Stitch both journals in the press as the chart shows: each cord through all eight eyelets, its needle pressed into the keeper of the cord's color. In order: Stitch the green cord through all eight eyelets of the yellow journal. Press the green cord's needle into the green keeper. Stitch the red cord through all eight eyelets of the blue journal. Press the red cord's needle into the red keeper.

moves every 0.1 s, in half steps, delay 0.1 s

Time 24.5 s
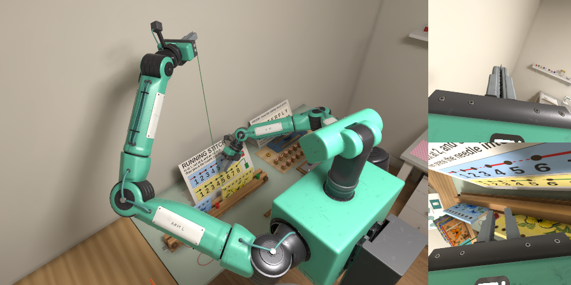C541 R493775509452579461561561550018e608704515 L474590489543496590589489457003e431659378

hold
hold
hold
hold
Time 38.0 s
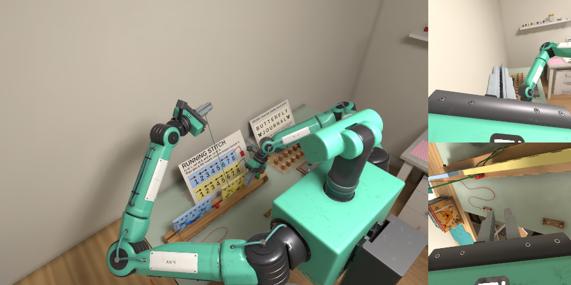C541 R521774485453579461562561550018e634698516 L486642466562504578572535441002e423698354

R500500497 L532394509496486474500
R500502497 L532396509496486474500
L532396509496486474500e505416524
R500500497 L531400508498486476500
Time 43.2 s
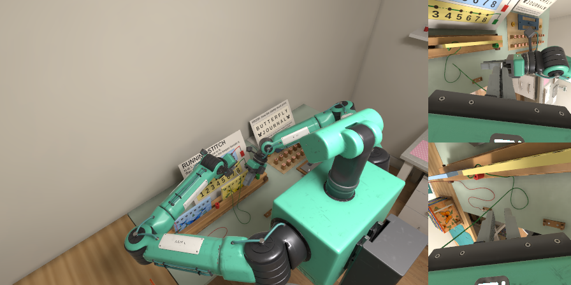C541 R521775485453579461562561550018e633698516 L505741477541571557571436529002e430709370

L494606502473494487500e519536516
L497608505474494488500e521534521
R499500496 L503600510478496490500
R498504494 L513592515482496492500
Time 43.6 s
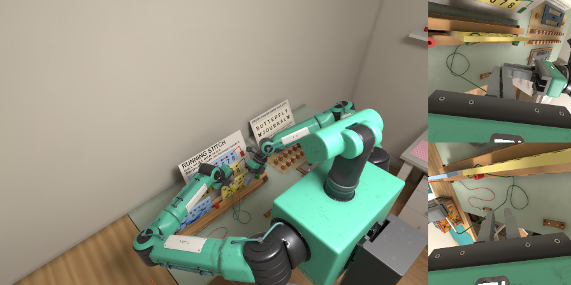C541 R521775484453579461562561550018e633698516 L505765479546577543563437545002e434717373

R495508491 L519580526489496496500
R492512491 L527570532
R493510492 L525552526
R496506493 L517532520
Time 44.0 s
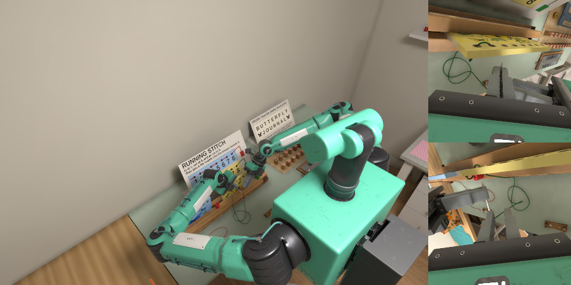C541 R519778483453579461562561550018e631699516 L510782485548579538561439550002e441726380

L509514508
hold
R500498497
hold
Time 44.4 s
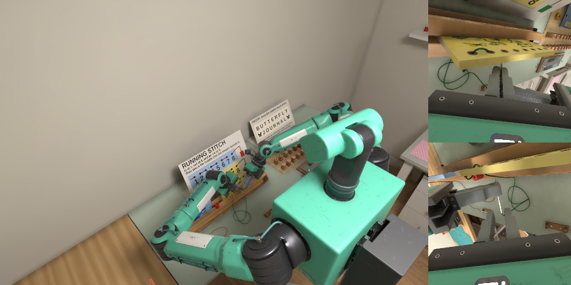C541 R519778483453579461562561550018e630700516 L511786487547579539561439550002e444729382

hold
hold
L499498498
L497496500
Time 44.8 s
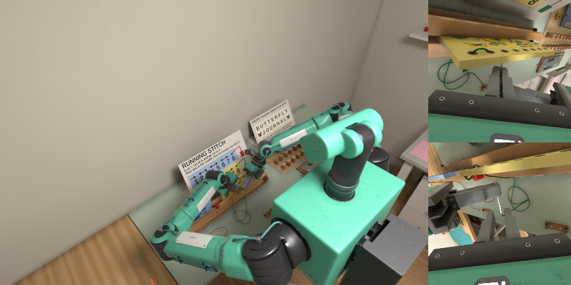C541 R519778483453579461562561550018e630700516 L511786487547579539561439550002e444729382

L499496498
hold
hold
R495508494
R488518489
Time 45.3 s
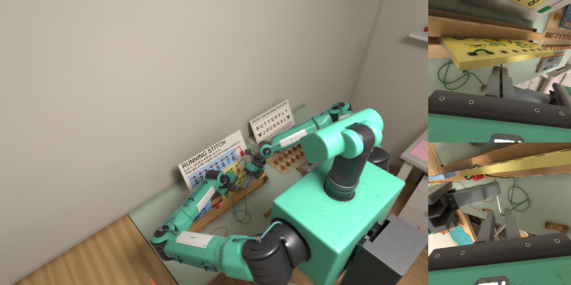C541 R519778483453579461562561550018e630700516 L511785487547579539561439550002e444729383

R485522486
R485522486
R489516491501502502500
R495508494
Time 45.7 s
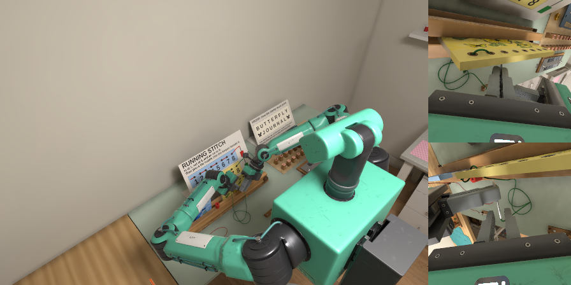C541 R516783481453579461561561550018e626702516 L511785487547579539561439550002e444729383

R498502494
hold
hold
R500498497500500500482
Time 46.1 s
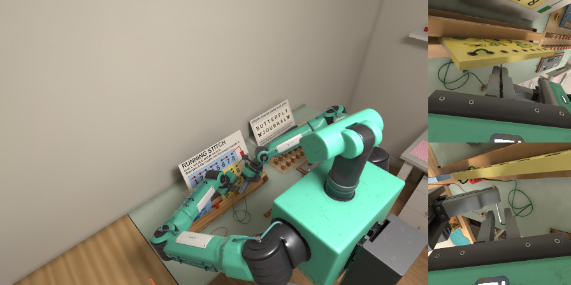C541 R515785480452579462562561550018e625703516 L511785487547579539561439550002e444729383

hold
hold
hold
L500498497500500500516
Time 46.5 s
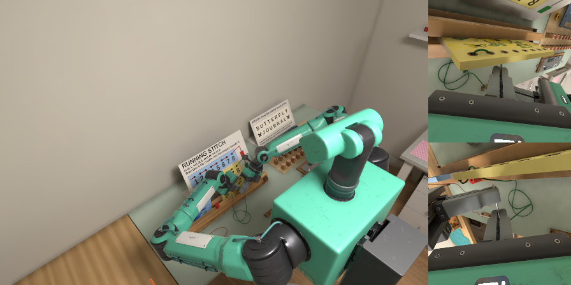C541 R515785480452579462561561550002e625703516 L511785487547579539561439550002e444729383

hold
hold
hold
hold
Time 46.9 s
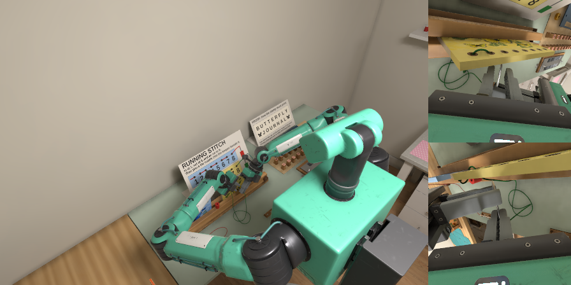C541 R515785480452579462562561550002e625703516 L511785487548579539561439550018e444729383

hold
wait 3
R500496497
hold
hold
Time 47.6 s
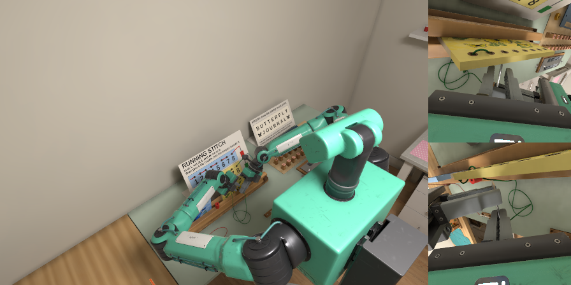C541 R515784480452579462562561550002e625703516 L511785487548579539561439550018e444729383

hold
R499498498 L493486492e492490497
R497500500 L484472485e484482490
R496498501 L470452478e475474480
R493498504 L456442480e472470477
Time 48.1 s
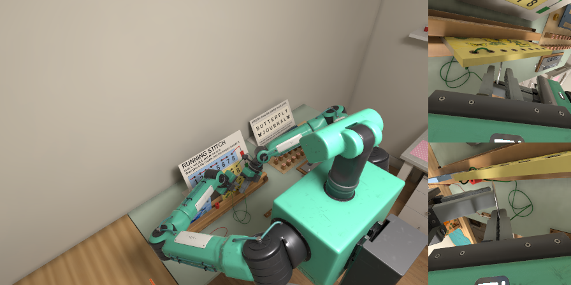C541 R515785481452579462561561550002e625703516 L509783486547579539561439550018e442727381

R486498512 L449458512e487478500
R480500523 L450488543e508492528
R478500530 L475518553e524506540
R477498528 L507538544
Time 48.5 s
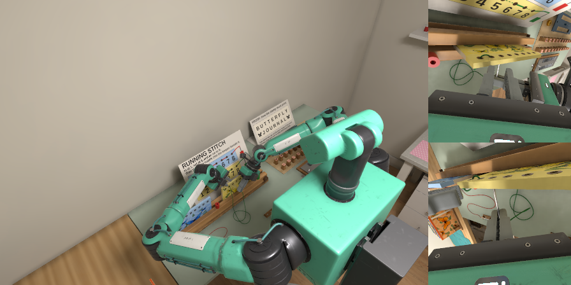C541 R512785484452579462562561550002e623704516 L499775488548579539561439550018e439722381

R480498523 L523544530
R486498515 L523536517
R491496508 L517524507
R494498502 L508512503
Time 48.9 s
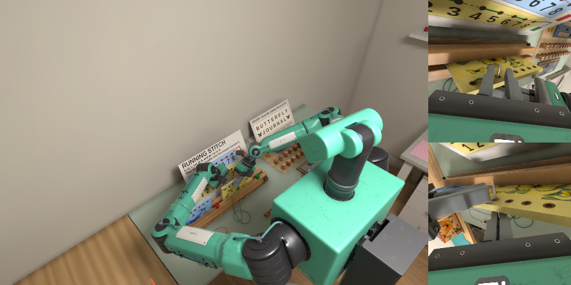C541 R507785489452579462562561550002e620705515 L501783496548579538561439550018e446726388

L503504500
L502500499
R502498499
L502496499502500499482
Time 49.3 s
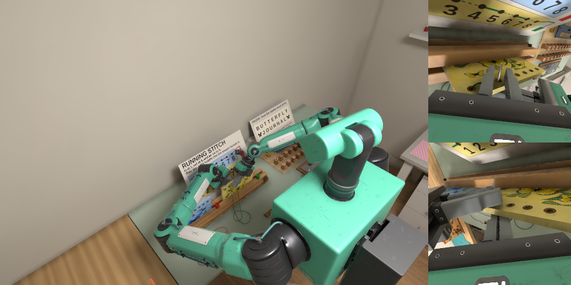C541 R507785490452579462561561550002e619705515 L502786497548579538561439550018e447727388

hold
L500498497500500500500
hold
hold
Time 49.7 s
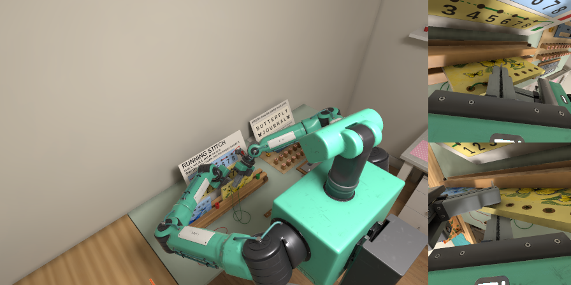C541 R507785490452579462561561550003e619706515 L503785497548579539561438550002e447727388

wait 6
R499498498500500500515
hold
hold
hold
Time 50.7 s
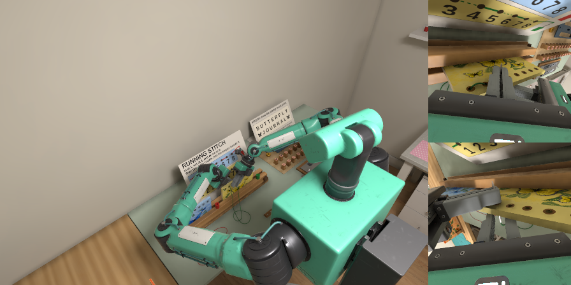C541 R507785490452579461561561550018e619706515 L503785497548579539561438550002e447727388

R504492499 L494498502
R510482505 L485498516
R516470513 L472494532
R524460519 L460490545501500502500
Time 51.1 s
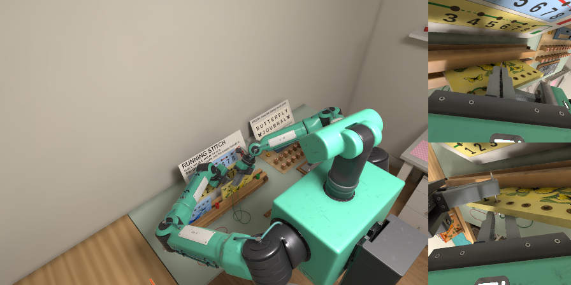C541 R508782491452579461561561550018e620705515 L500785500548579539561438550002e448727389

R524458522 L455468546510502505500e508480528
R515462521 L458432537521504509500e487468509
R507472518 L457406521526504512500
R502480517 L458398507529506512500
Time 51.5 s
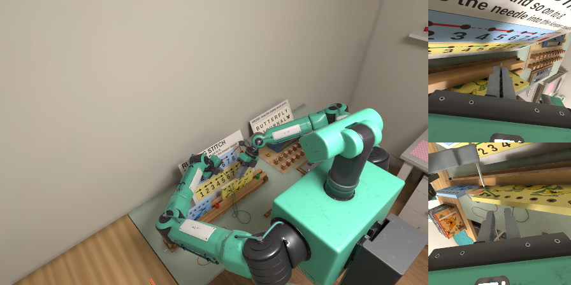C541 R512774497452579461561562550018e626701516 L491775510545577545565437543003e448723394

R496486520 L459396496528506511500
R491494521 L462398483525506510500e463468463
R491498521 L462398477525504510500e461464457
R490500519 L464402473523504509500
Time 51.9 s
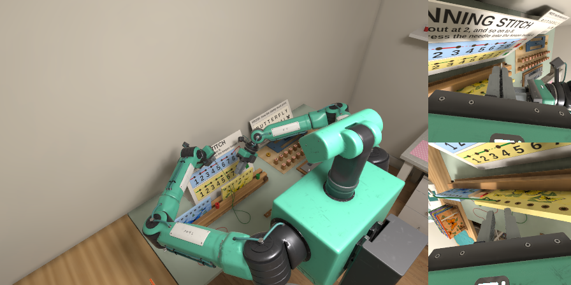C541 R511772501452579461561562550018e626700516 L482753509541570559572436527003e439716386

R489502520 L462398472523506509500
R489500520e477500501 L464396470523506509500
R487500519 L465398472523504509500
R489500520 L467398473525504510500
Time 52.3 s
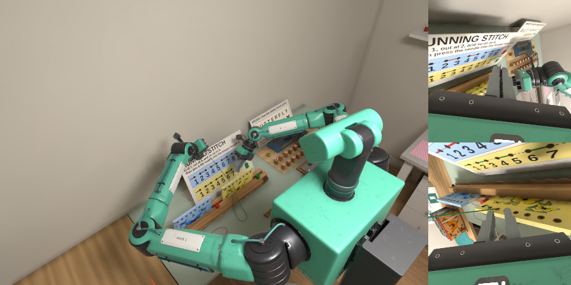C541 R509773507452579461561562550018e624700516 L474731503539561569577437512003e432709376

R490502522 L468396475525506510500e481470469
R490500522 L472394477525506510500
R487500522 L478392477525506510500
R488500523 L482392479525504510500
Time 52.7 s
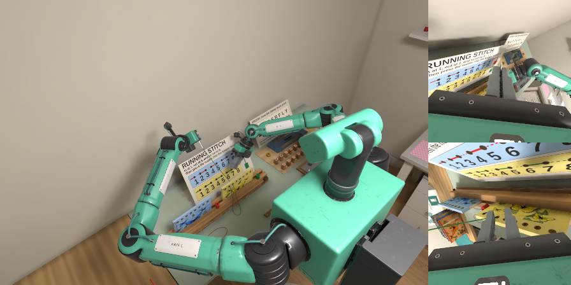C541 R506773512452579461561562550018e621701516 L466708498537550578582443498003e427702367

R490502522 L487388482525504510500
R492502515 L494388484525506510500e493470495
R494502508 L502388487525506510500e494468500
R498500504 L506388489525504510500
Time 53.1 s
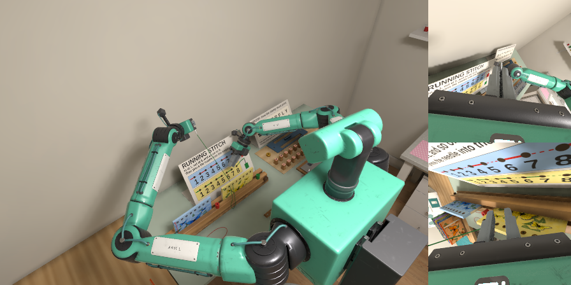C541 R504774516452579461561562550018e617703516 L464684495537538585586451485003e425697363

R500500500 L513388491525504510500
L522386495525506510500
R499500498 L527390498523506509500e504468526
R499500498 L533392501523504509500
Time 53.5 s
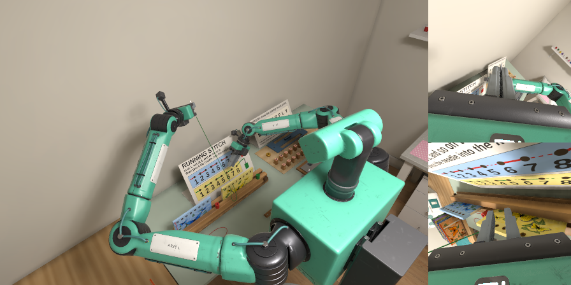C541 R503774517452579461561561550018e616703516 L467659494538525589588461473003e424691365

R500500497 L537394503523504512500
R500500497 L539394503522504510500
R500500497 L541394504523504509500
R500500497 L541394504523504509500e515460542
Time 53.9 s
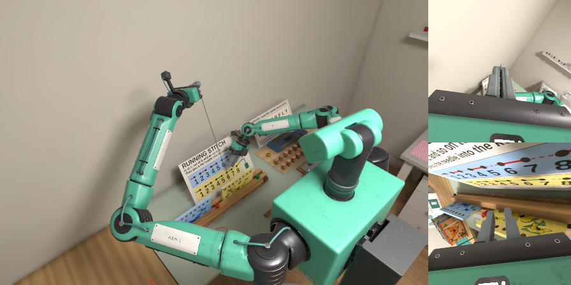C541 R503775517452579461561561550018e616703516 L475636495539512591590474465003e426682372

R500500497 L541394502523504509500e517460541
R499500496 L541398502522504510500e518462540
L534416503518504508500e519470537
L523440499512502505500e514476525
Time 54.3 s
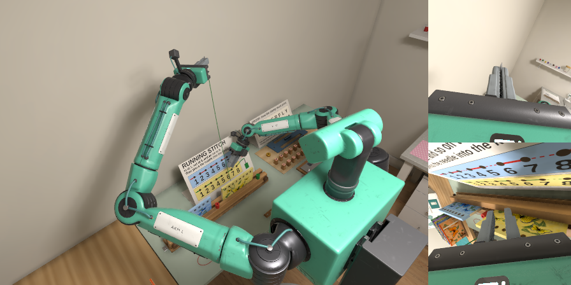C541 R503775516452579461561561550018e616704516 L483614496542500591590487458003e429673380

L513466497507502502500e509490516
Le504498507
L502496496503500500500
hold
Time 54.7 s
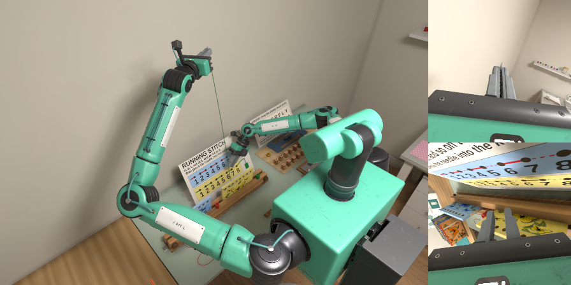C541 R503775516452579461561561550018e616704516 L485608497543497590590490457003e431669383

hold
hold
hold
hold
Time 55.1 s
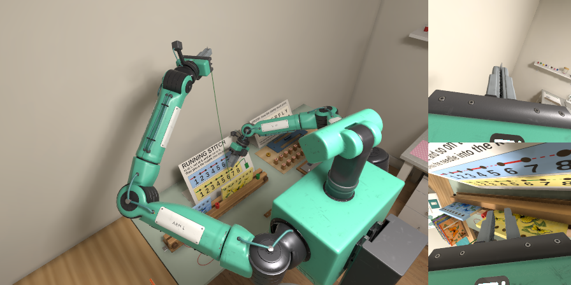C541 R503775516452579461561561550018e616704516 L485608497543496590590490457003e431670383

hold
hold
hold
hold
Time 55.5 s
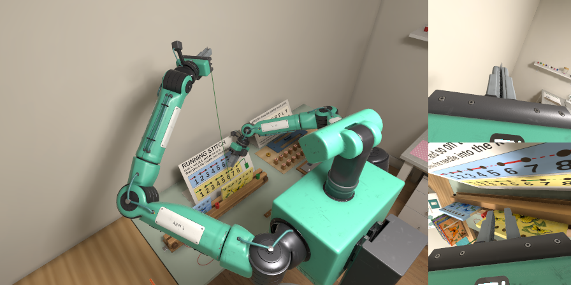C541 R503775516452579461561561550018e616704516 L485608497543496590590490457003e431670383

L503516497501504504500
L506536500502508511500
L507564505504512520500
L511588506508516528500
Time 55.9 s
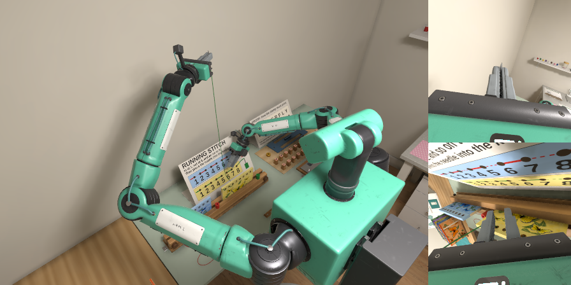C541 R503775516452579461561561550018e616704516 L486614497547498588588496453003e431673383

L511598506508520530500
L511600506506520532500e507568508
L512602505507520533500e509564508
L512602505507520533500e513560512
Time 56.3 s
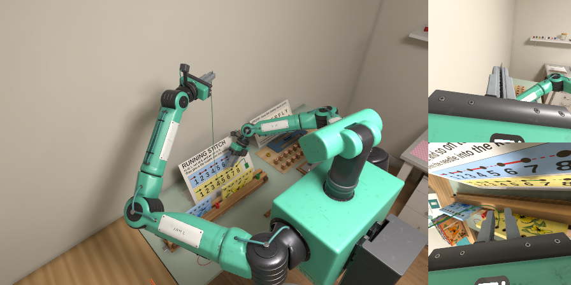C541 R503775516452579461561561550018e616704516 L488636499559505581579519441003e432687385

L511600506506520532500e515556511
L511600506508518530500e515550511
L511600506509518532500
L510604505507520533500
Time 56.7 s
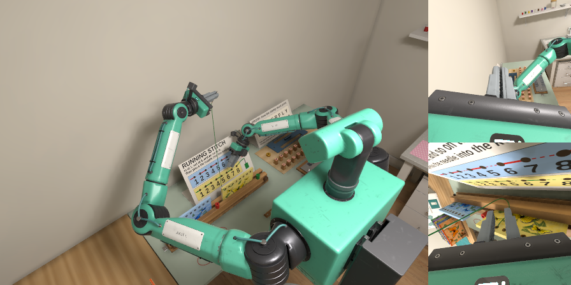C541 R503775516452579461561561550018e616703516 L491659501568516572562540433003e434699386

L508602503507520533500
L510602502507518533500e512532505
L508602501506518532500e510526502
L507604499506518532500e511526504
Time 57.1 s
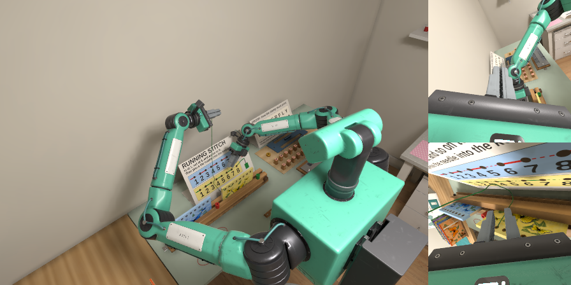C541 R503775516452579461561561550018e616704516 L493682503572529563540557428003e437709387

L506602498507518533500e512526505
L506604498507520533500e512524505
L506602498506520532500e512522505
L505602496506518532500e512522505
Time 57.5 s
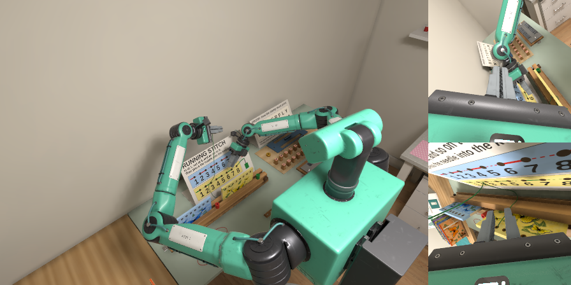C541 R503775516452579461561561550018e616704516 L494705503572544554513568428003e439714387

L505602493506518532500e513522502
L505604490507518533500e511520501
L505604490509518532500e511522501
L502604490508520530500e510518502
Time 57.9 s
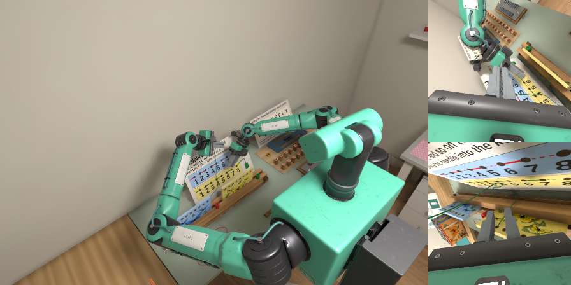C541 R503775516452579461561561550018e616703516 L495729502567558547486572432003e442719387

L502604490506520532500
L502602490507518533500
L504604489507518533500
L505602490508518530500
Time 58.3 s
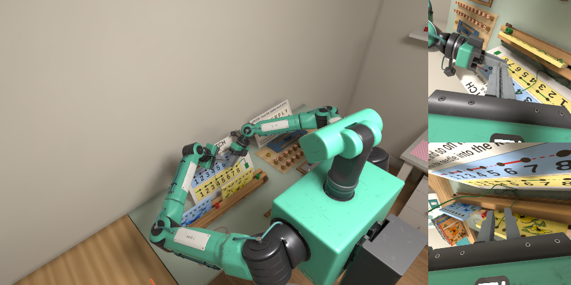C541 R503775516452579461561561550018e616704516 L495752500558570541459569440003e444724387

R499500496 L510602497506516529500
R498504494 L518596503504512523500e524520516
R495508491 L530586511503506513500e530522522
R492512491 L538570517502502506500
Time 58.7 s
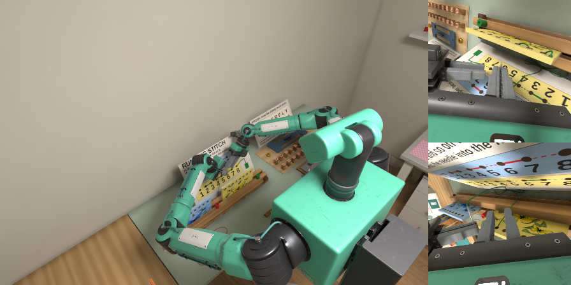C541 R502776516452579461561561550018e615704516 L499774500549579538440562449003e448729388

R493510492 L534554515
R495506494 L525534510501500502500
L512514505
hold
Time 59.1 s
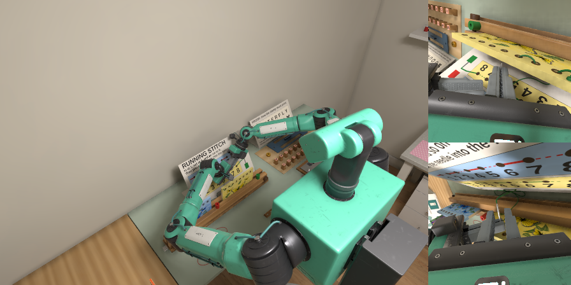C541 R501779515452579461561562550018e614705515 L505785504548579538439561450003e454734392

hold
hold
hold
hold
